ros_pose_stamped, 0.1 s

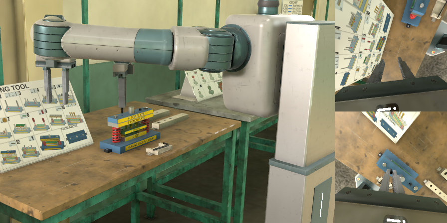R 617 105 178, 0 -1 -100, 62 -78 0, 10. L 639 384 229, 0 0 -100, -84 -54 0, 49. Base. Camera -672 1211 579, 66 -71 -24, -72 -69 3
right_pose: {position: {x: 0.6165, y: 0.1048, z: 0.1778}, orientation: {x: 0.944, y: 0.329, z: -0.001, w: 0.003}}
right_gripper: {position: 0.0104}
left_pose: {position: {x: 0.6387, y: 0.3845, z: 0.2293}, orientation: {x: 0.878, y: -0.478, z: 0.001, w: 0.002}}
left_gripper: {position: 0.0491}
base: {forward: 0.0000, left: 0.0000, turn_left: 0.000}

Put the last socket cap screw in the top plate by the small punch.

right_pose: {position: {x: 0.6161, y: 0.1043, z: 0.1637}, orientation: {x: 0.944, y: 0.329, z: -0.002, w: 0.002}}
right_gripper: {position: 0.0000}
left_pose: {position: {x: 0.6388, y: 0.3842, z: 0.2294}, orientation: {x: 0.878, y: -0.478, z: 0.001, w: 0.001}}
